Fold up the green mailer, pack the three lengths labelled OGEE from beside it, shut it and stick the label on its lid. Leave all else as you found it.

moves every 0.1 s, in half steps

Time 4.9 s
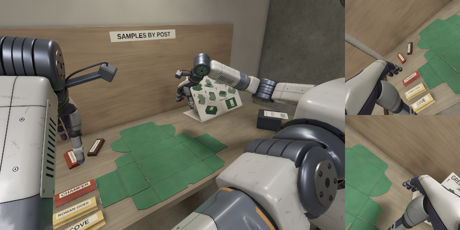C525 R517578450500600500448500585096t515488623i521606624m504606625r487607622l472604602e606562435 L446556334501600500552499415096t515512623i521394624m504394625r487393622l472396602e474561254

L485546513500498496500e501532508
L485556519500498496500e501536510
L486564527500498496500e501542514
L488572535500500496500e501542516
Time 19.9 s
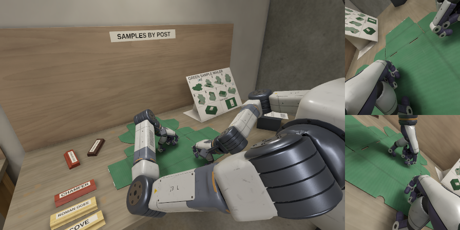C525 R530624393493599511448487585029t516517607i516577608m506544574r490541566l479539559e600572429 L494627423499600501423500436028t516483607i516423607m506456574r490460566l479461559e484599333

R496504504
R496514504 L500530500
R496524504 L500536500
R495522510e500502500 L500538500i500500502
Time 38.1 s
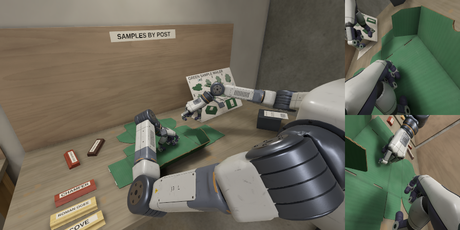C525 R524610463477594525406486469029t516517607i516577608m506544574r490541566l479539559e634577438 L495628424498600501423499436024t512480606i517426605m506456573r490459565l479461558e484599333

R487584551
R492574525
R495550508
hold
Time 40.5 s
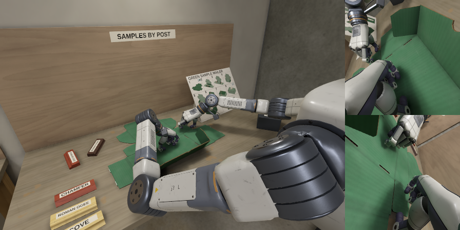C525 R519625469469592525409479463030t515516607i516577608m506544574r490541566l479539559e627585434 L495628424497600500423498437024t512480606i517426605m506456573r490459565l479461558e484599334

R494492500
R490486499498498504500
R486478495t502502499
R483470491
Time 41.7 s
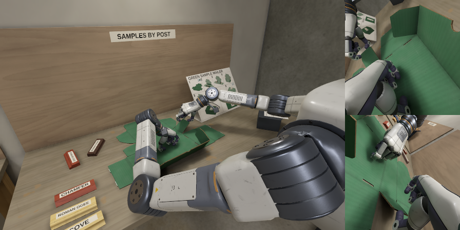C525 R515613467463590523412473461027t516518606i516577608m506544574r490541566l479539559e626582436 L495628424497600500423498437024t512480606i517426605m506456573r490459565l479461558e484599334

R484504495t501499500
R469494488
R476494496500500498500
R499512514500502494500
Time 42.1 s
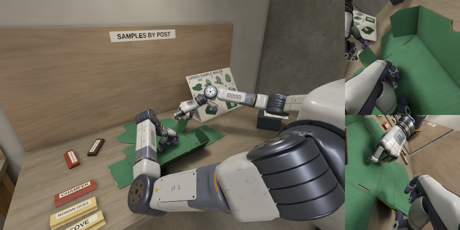C525 R513611466464590523412474461028t517517606i516577608m506544574r490541566l479539559e624580436 L495628424497600500423498437024t512480606i517426605m506456573r490459565l479461558e484599334

R526544536501504492500
R539572544501504490500t500499500
R534580536503504490500t499499500
R515570519503504488500
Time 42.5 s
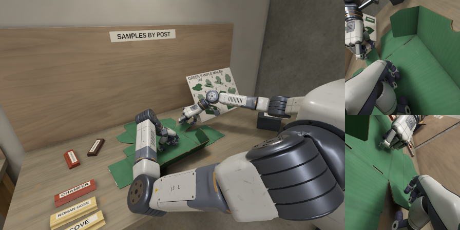C525 R520622472470592525409480463028t517517607i516577608m506544574r490541566l479539559e627583435 L495628424497600500423498437024t513480606i517426605m506456573r490459565l479461558e484599334

R492548503503504490500
R471528488503504490500
R463506480e472486500
R461484478
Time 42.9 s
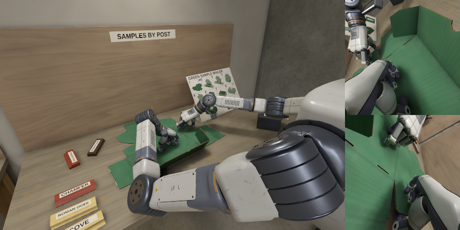C525 R516626469475593528407486465029t516517607i516577607m506544574r490541566l479539559e623583434 L495628424497600500423498437024t513480606i517426605m506456573r490459565l479461558e484599334

R459462481
R457448481
R449448479500502500500
R438460476498508498500
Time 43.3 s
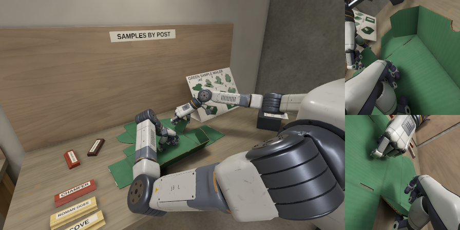C525 R508616464475593528407486466029t517517607i516577608m506544574r490541566l479539559e618578435 L495628424497600500423498437024t513480606i517426605m506456573r490459565l479461558e484599334

R432476472500512498500t499500500
R428492469500514500500
R430512466500516500500
R432530466500516500500
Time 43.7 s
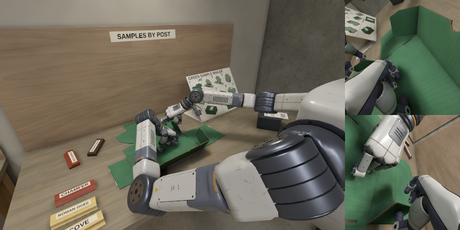C525 R496614458479593530404486475029t516516607i516577608m506544574r490541566l479539559e608575432 L495628424497600500423498437024t513480606i517426605m506456573r490459565l479461558e484599334

R440548470500516500500t500501500e452504473
R452562477500514500500
R467562488500512500500
R480550495500508500500
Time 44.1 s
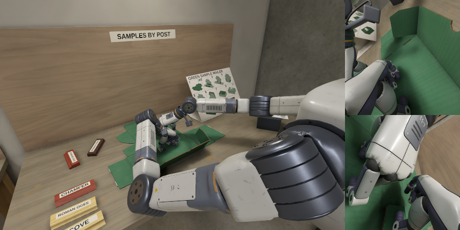C525 R488623453481593532402486483028t515517607i516577608m506544574r490541566l479539559e599577427 L495628424497600500423498437024t513480606i517426605m506456573r490459565l479461558e484599334

R488532501500506500500
hold
R498512506498500498500t503499500
R507490512498496498500
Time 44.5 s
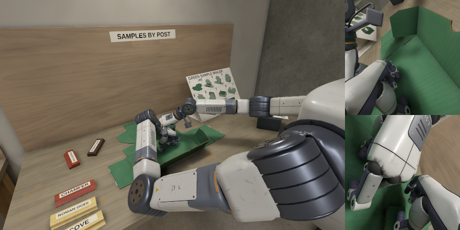C525 R488624453482593532402486484027t514518606i516577608m506544574r490541566l479539559e598578426 L495628424497600500423498437024t512480606i517426605m506456573r490459565l479461558e484599334

R521456519496494500500t504498500
R536420526496492500500
R550404531494492500500t501499500
R558408536494490498500t499500500
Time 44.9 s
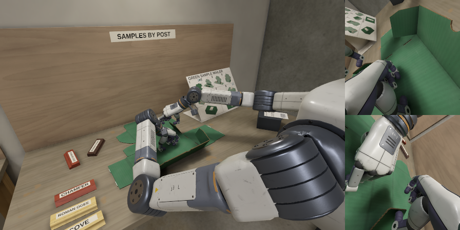C525 R496608457480594529403486480029t517517607i516577608m506544574r490541566l479539559e605573432 L495628424497600500423498437024t513480606i517426605m506456573r490459565l479461558e484599334

R575434539494490496500
R593466538494490496500e588490534
R608494535494492498500e604502533
R616510533494490498500
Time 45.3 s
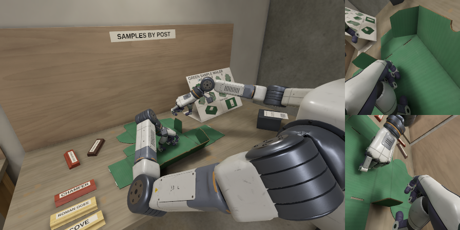C525 R515601462479595525404486475029t516517607i516577608m506544574r490541566l479539559e621570438 L495628424497600500423498437024t513480606i517426605m506456573r490459565l479461558e484599334

R616520527494490498500
R614530521496490496500
R613542511496492496500
R608548501494492498500
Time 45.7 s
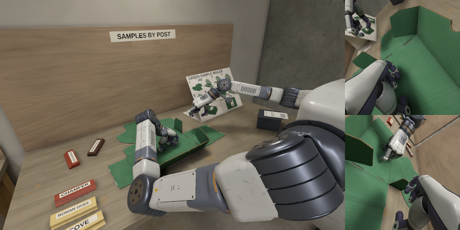C525 R537606464479595522406486469029t516517607i516577608m506544574r490541566l479539559e642574440 L495628424497600500423498437024t513480606i517426605m506456573r490459565l479461558e484599334

R606560495494492498500
R596570496494492498500e593520480
R572578497496492496500
R538576502
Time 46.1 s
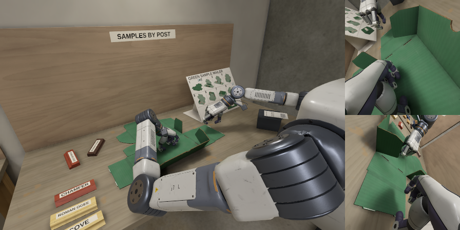C525 R554618462478596519407486465029t516517607i516577608m506544574r490541566l479539559e660579436 L495628424497600500423498437024t513480606i517426605m506456573r490459565l479461558e484599334

R510562501498498498500
R496536504
hold
hold
hold
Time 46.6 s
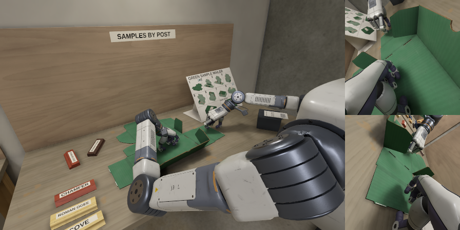C525 R555624462478596518408486465029t516517607i516577608m506544574r490541566l479539559e661582434 L495628424497600500423498437024t513480606i517426605m506456573r490459565l479461558e484599334

R494518504
R494530502 L498542496494498498500
R490528499
R484514495
